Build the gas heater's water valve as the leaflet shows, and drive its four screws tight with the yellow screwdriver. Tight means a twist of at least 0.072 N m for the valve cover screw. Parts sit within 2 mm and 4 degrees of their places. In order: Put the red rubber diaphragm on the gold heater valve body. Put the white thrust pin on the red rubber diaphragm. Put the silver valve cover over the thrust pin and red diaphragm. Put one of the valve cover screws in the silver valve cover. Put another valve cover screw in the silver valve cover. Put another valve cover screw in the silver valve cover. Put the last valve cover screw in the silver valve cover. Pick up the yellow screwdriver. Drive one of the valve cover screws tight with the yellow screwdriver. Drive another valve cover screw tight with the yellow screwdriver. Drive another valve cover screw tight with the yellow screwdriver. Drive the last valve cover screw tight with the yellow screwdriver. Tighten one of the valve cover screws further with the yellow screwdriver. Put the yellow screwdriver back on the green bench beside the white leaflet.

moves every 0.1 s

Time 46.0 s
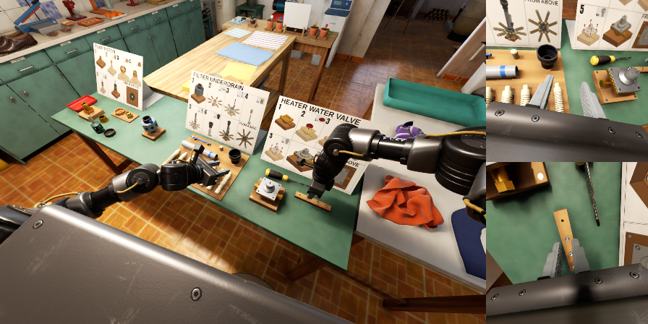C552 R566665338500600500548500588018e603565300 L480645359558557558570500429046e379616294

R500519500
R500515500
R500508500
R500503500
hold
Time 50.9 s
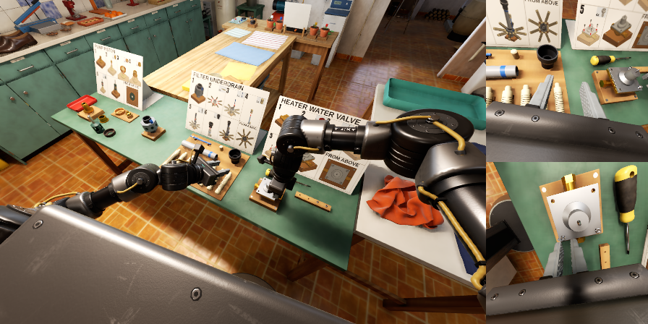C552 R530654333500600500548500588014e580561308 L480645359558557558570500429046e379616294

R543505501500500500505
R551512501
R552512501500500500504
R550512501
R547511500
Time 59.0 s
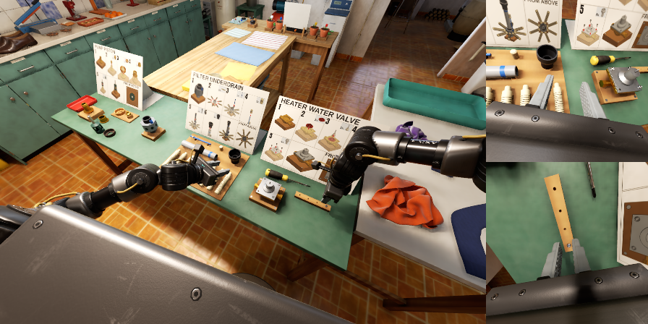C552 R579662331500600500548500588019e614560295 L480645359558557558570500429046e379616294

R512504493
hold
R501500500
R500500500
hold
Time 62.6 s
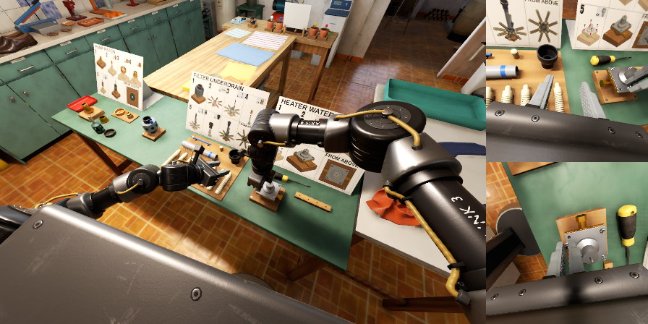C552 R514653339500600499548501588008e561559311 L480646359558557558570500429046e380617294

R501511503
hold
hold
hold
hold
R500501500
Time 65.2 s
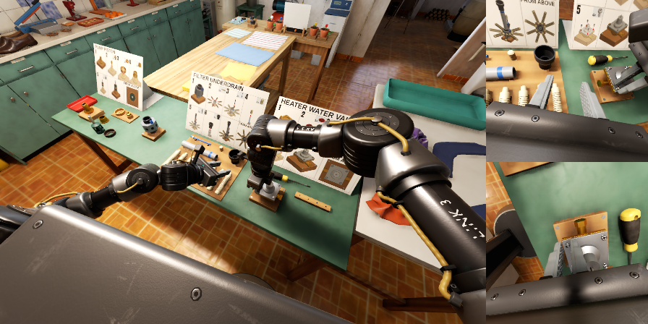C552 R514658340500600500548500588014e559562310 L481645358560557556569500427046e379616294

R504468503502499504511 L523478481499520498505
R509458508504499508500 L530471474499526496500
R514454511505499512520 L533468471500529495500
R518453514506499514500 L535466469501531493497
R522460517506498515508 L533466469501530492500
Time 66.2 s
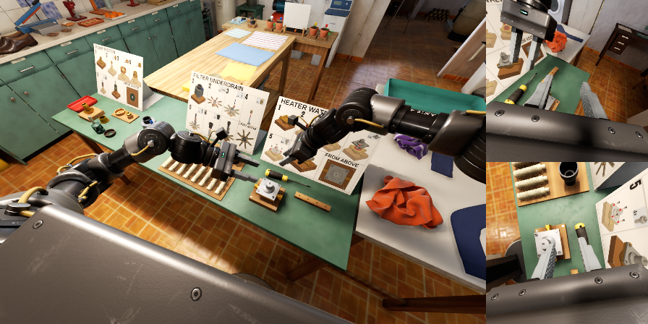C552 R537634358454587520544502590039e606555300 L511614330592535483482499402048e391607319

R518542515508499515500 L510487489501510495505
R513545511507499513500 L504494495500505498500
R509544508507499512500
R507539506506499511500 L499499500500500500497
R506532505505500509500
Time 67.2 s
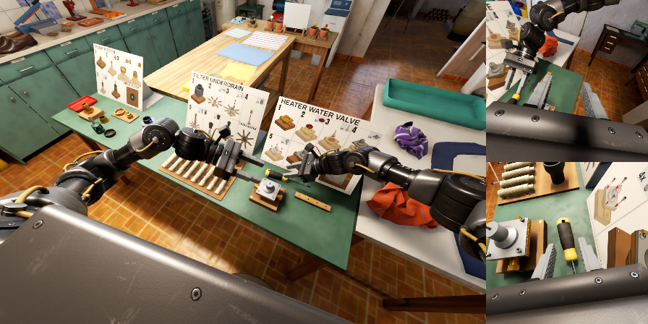C552 R545661364432567531541500591039e611585289 L513612328592532477476500403050e394607322

hold
hold
hold
R496509501500498500500
R494519501500496500500
R494523501500496500500
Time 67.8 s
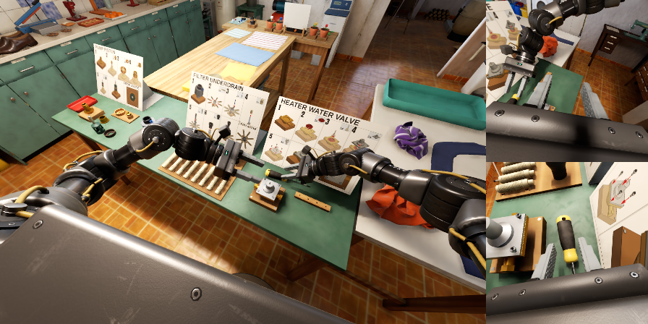C552 R543666365431567528538500593039e608587291 L513612328592532477476500403050e394607322

R497521501500497500500
R498518500
R499514500
R500508499
R500503499
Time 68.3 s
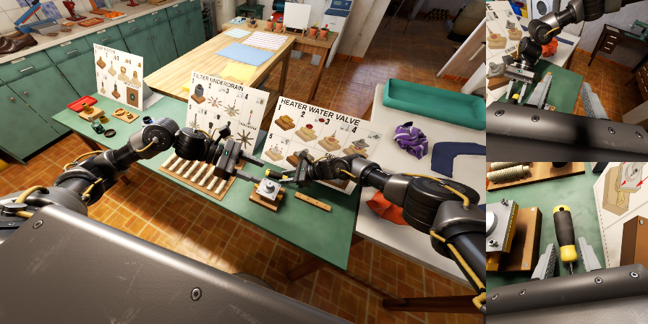C552 R542673365430567527536500593039e601591292 L513612328592532477476500403050e394607322

hold
R500500500500500500461
hold
hold
hold
hold
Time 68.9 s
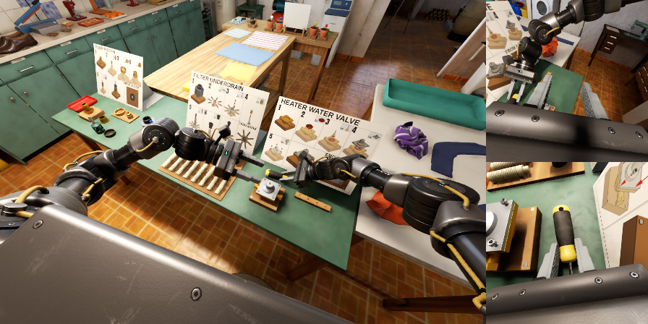C552 R543674365430567527536500593027e601591292 L513612328592532477476500403050e394607322

hold
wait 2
R500484500
R500467498
R499456489501499502500
R496456477501498504500
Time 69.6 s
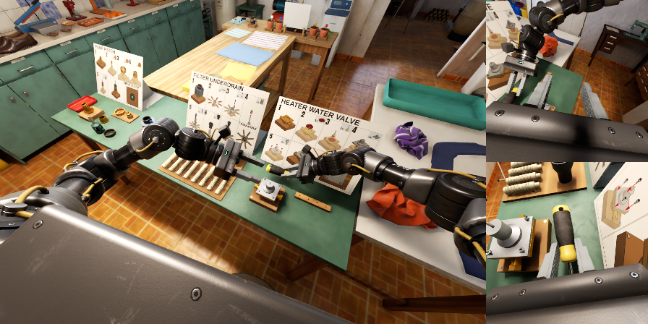C552 R542660362429565527536500593027e609585290 L513612328592532477476500403050e394607321

R495455468502497506500
R494458462502496508500
R493459459502496508500
R492459458502496508500
R492458458502496508500
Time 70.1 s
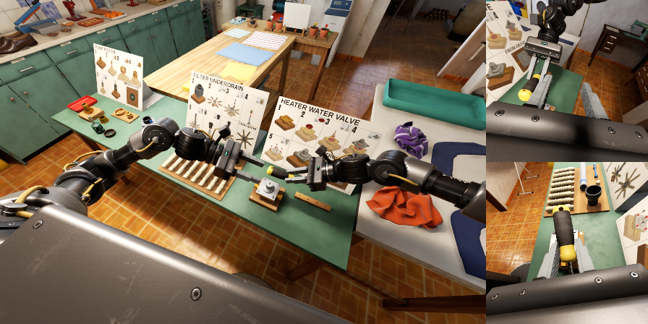C552 R539640344421556525531500595027e628579277 L513612328592532477476500403050e394607322

R492460459502496508500
R493464463502496508500
R494469468502496507500
R496476475501497506500
R497482482500498504500
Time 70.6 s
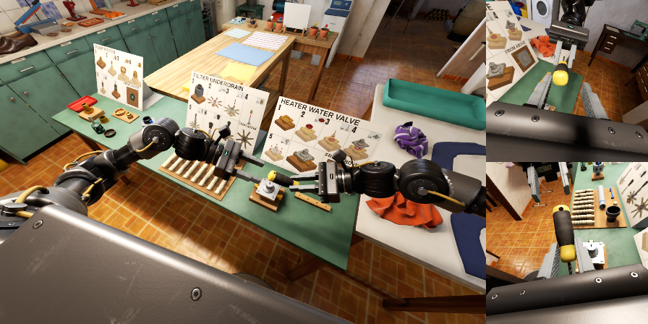C552 R535621325413545522525500597027e638575265 L513612328592532477476500403050e394607322

R498490490
R499496497
hold
hold
L514505497
L527509493500500499500
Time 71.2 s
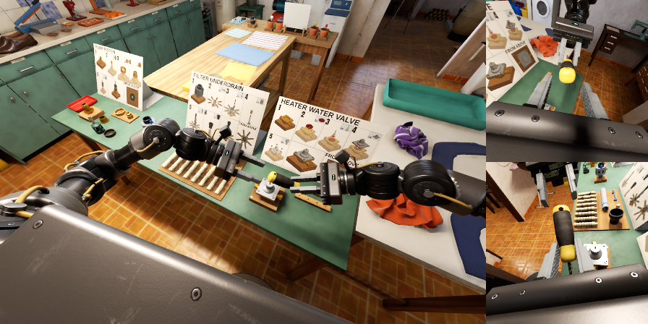C552 R535620323413544522524500597027e640575264 L515612328592532477476500403050e396608322

L533511491
L530510493
L525509494
L518507495
L510504497
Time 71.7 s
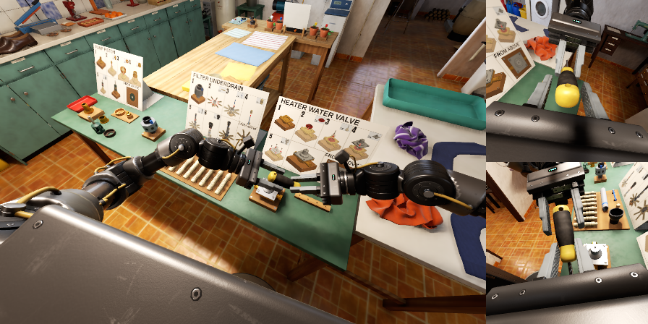C552 R535620323413544522524500597027e639575264 L529617324592532477475500403050e409615323

hold
hold
L499499499500500500460
L499499499500500500460
L500500500500500500460
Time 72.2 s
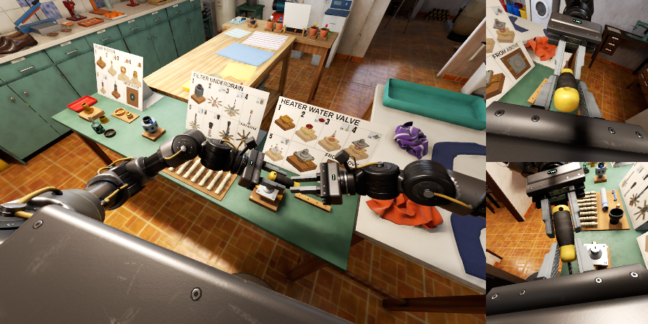C552 R535620323413544522524500597027e640575264 L530617324592531477476500403033e410615323

L500500500500500500463
hold
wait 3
R500500500501500500520
hold
hold
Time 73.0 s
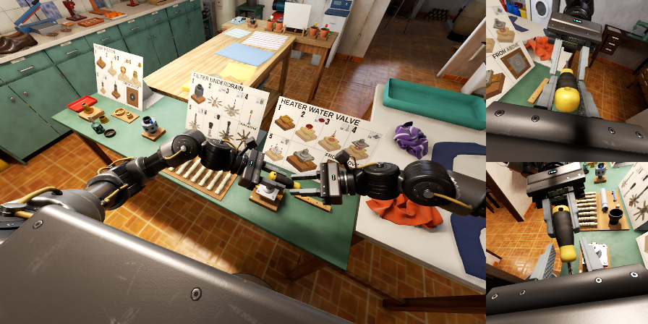C552 R535620323413544522524500597047e640575264 L530618324592532477476500403033e410615323

R500500499
R503493499500501500500
R508480498500502500500e508484494
R511487498499509500500 L498500502497498506500
R511515500499520499500 L495499505491495515500
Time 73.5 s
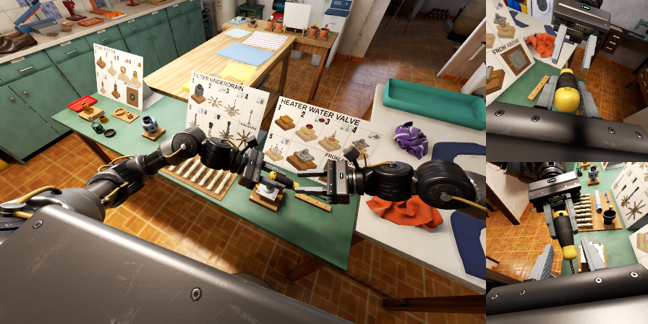C552 R539616323416544530534500594047e643571261 L530618325590537478478495403033e411614324

R510539502500529499500 L493499508486491524500
R510548503501532500500 L491499511483486530500
R510547503501530500500 L490498513483482533500e526440546
R509542502501526501500 L488497513484480534500e527422547
R507535500501522501500 L486496513486477533500e529413540
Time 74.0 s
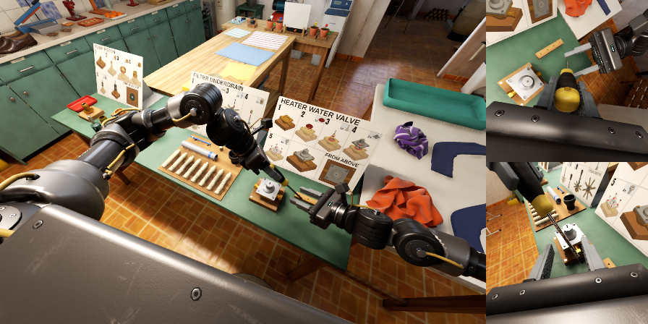C552 R543639324441544568576500566047e640594247 L524617330564576484519465408033e422587345

R506527499501517501500 L485496513488475532500e534414529
R504518499501512501500 L486495513491473532500e539416519
Re493512493 L486494513494471531500e546417509
R501502500 L487494512498472528500e546425500
L487494511500475525500e544435493
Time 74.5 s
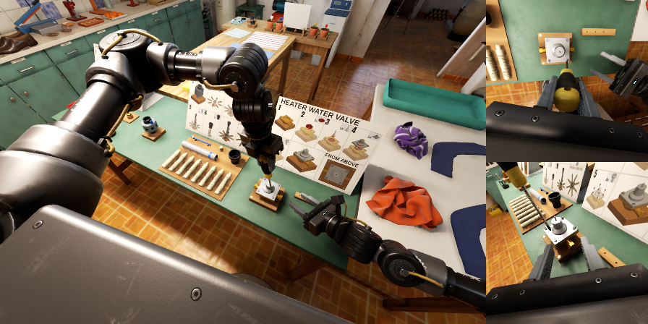C552 R545645324451542576584500554047e635604242 L517615337519598496576482437033e442544353

L490494509501479520500e537451490
L492495507502483515500e531463489
L494497505502489510500e521478492
Le510490496
hold
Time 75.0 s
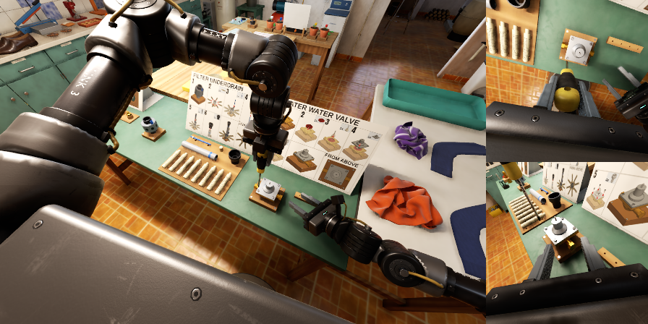C552 R545645324451542576584500554047e635604242 L514614340500600500589500455033e456528349

hold
hold
L500501500500481500500e502489496
L500504500500461500500e503485495
L500506500500453500500e503488496
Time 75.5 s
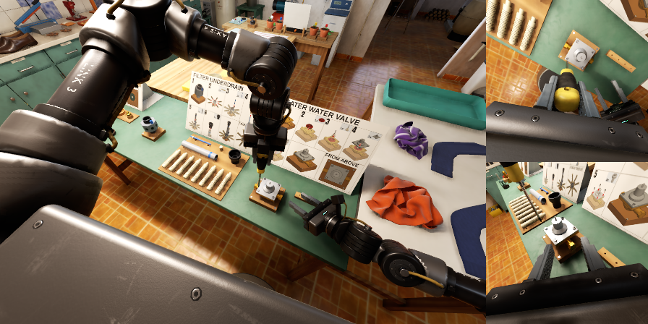C552 R545645324451542576584500554047e636604242 L514614340500600500598500481033e457524348

L500508500500453500500e502497499
L500510501500453500500e501507502
L500510501500453500500e499513504
L500509500500453500500e498512504
L500506500500455500500e499501501
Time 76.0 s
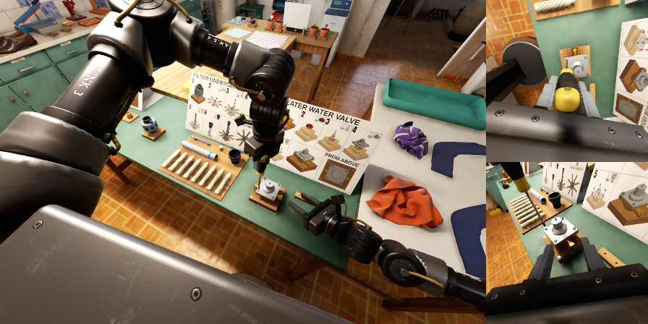C552 R545645324451542576584500554047e636604242 L514619340500600500572500570033e458527348

L500503499500463500500e501496499
L499500499500473500500
R500500500 L499499499500485500500
hold
L500500500
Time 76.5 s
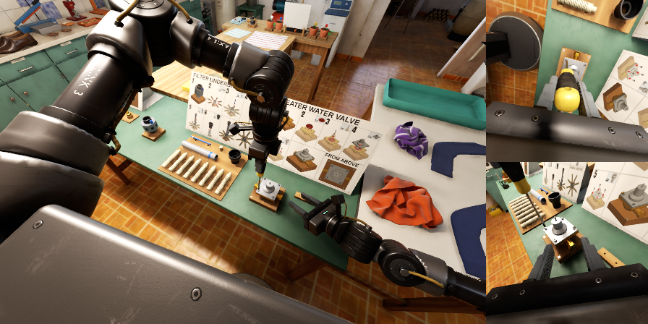C552 R545645324451542576584500554047e636604242 L514620340500600500545500589033e458527348

hold
hold
L499501499
L498503499
L498504500
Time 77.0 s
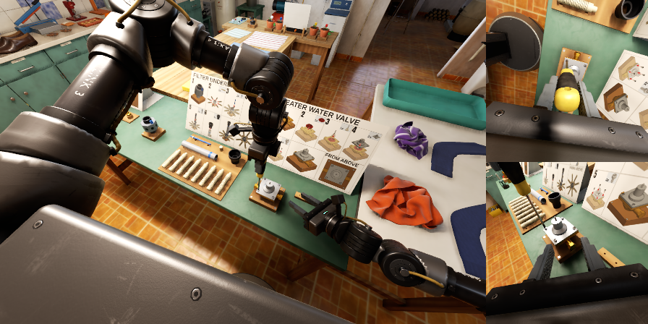C552 R545645324451542576584500554047e636604242 L513620340500600500545500589033e458527348

L499504500500503500500
L499504501500522500500
L499504502500543500500e502494498
L501503502500553501500e505491497
L501503502500554501500
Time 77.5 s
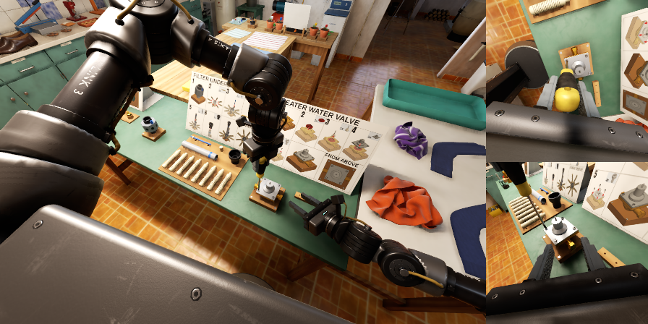C552 R545645324451542576584500554047e636604242 L513621341501600500583500555033e458526348

L501503500501555501500
L500503500501555500500e505491496
L501503501500555500500
L501503501500555500500
L501503501500555500500
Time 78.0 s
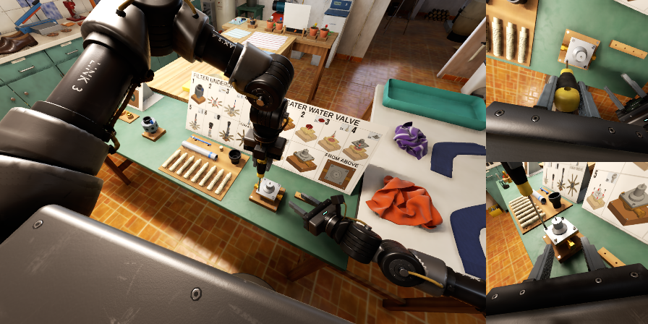C552 R545645324451542576584500554047e636604242 L514621341500600500591500459033e461521346

L501503500500555500500e506491495
L501503498501555500500
L501503498501555500500
L500503499500556500500
L500503500499555500500e506491494
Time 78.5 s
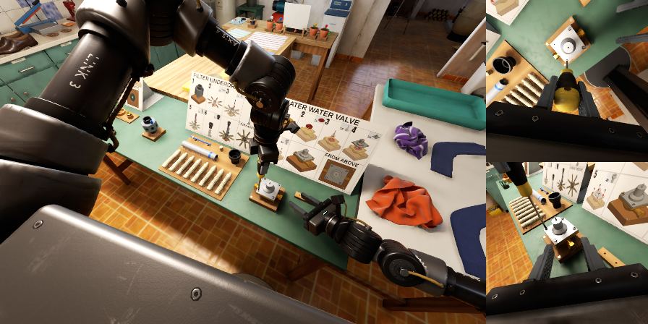C552 R545645324451542576584500554047e636604242 L515621340500600500503500400033e463516344

L500503499500555500500
L500503498500555500500e504497498
L499503499500555500500e500502501
L498503498500555500500
L498503500499555500500e498503502
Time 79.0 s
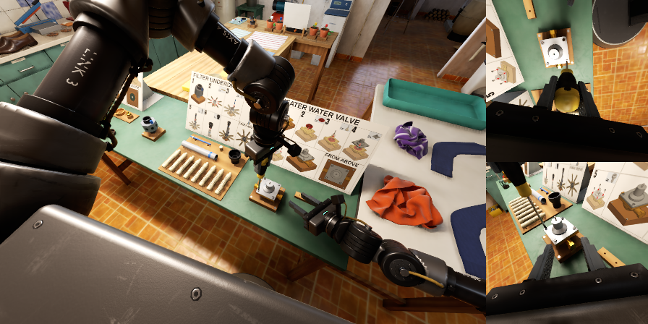C552 R545645324451542576584500554047e636604242 L514621339501600501417501444033e465513341

L498503500499551500500
L498503501499533500500
L499503500
L500503499500502501500
hold
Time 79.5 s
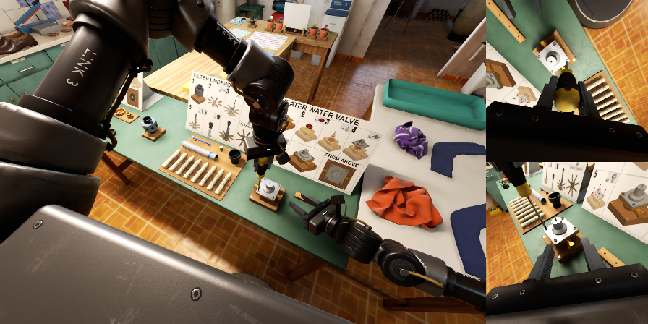C552 R545645324451542576584500554047e636604242 L514621339501600500402501480033e465513342

hold
L499498501499496500500
L500495501499489500500
L500495500500470500500
L501497500500451500500
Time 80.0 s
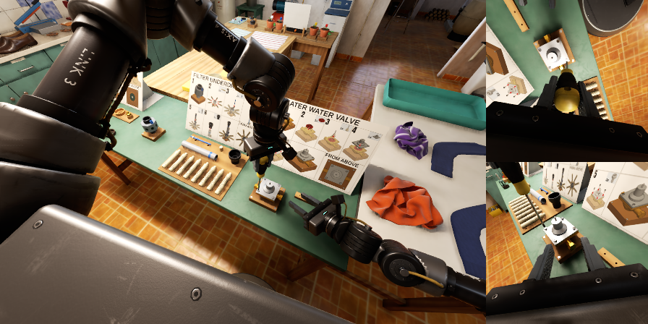C552 R545645324451542576584500554047e636604242 L514620339500600500413500450033e464513342

L502499500500442500500
L502500501500440500500
L501500503500439500500
L500500502500439500500
L499500502500440500500e496509504
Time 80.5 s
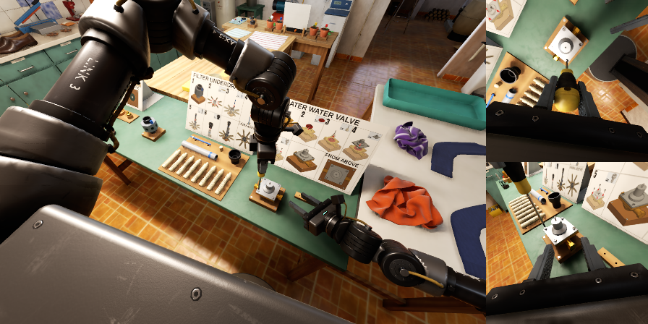C552 R545645324451542576584500554047e636604242 L515620340500600500495500400033e461520345

L499500501500440500500
L499499501500440500500
L498500501500440500500
L498500500500440500500e497508503
L498500500500440500500
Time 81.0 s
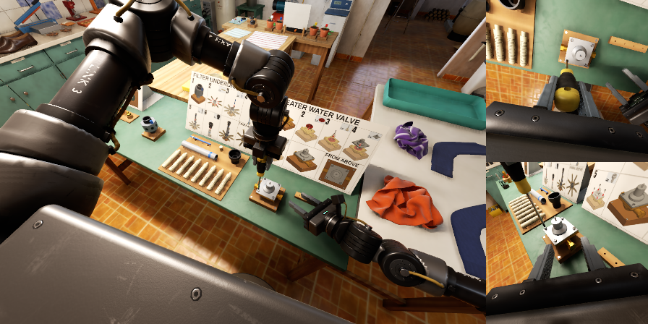C552 R545645324451542576584500554047e636604242 L514620341500600500593500462033e459524347

L498500500500439500500
L498500499500439500500
L499500498500440500500e500499500
L498500500499439500500e500496499
L499499499499440500500
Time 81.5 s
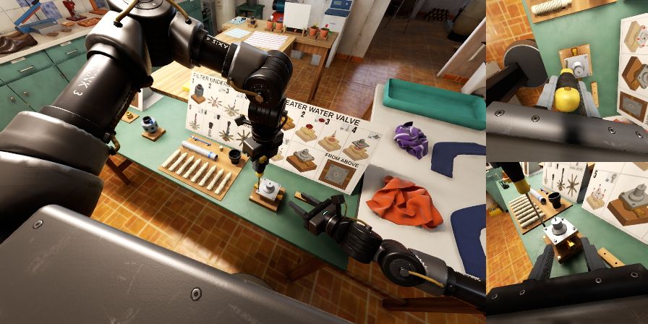C552 R545645324451542576584500554047e636604242 L513620341500600500581500558033e457527348

L499500498499439500500e500500500
L500500498500440501500e503494498
L499499498500442500500
L500500497500453500500
L500502498500468500500
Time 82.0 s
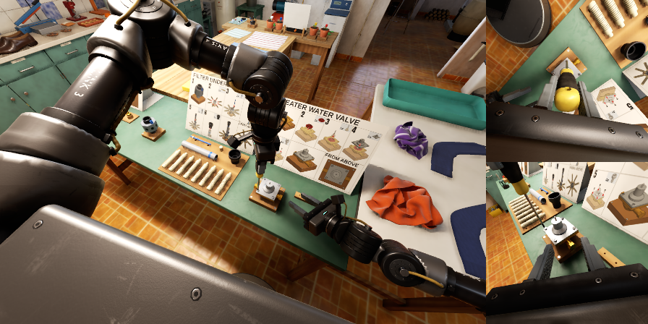C552 R545645324451542576584500554047e635604242 L513620340500600500490500600033e457528349

L500504500
L500505501500503500500
L499504501500526500500e501497499
L500502501500546501500e504491497
L500502501500556501500
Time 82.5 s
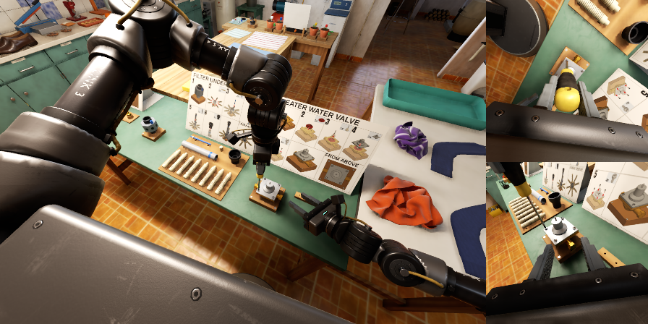C552 R545645324451542576584500554047e636604242 L513621340501600500524500597033e457528349

L500502502500558501500
L499502502500559500500
L500502502500559500500
L500502500501559500500
L502502500501559501500
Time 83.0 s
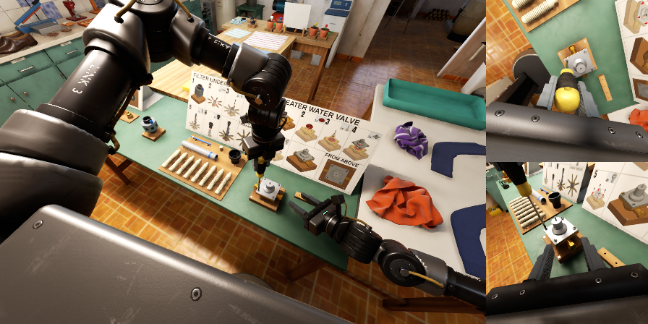C552 R545645324451542576584500554047e636604242 L514621341501600500596499526033e458525348

L502502500501560501500
L500502501500559500500e506490495
L501502500500559500500
L501502499501558500500
L501502499501559500500
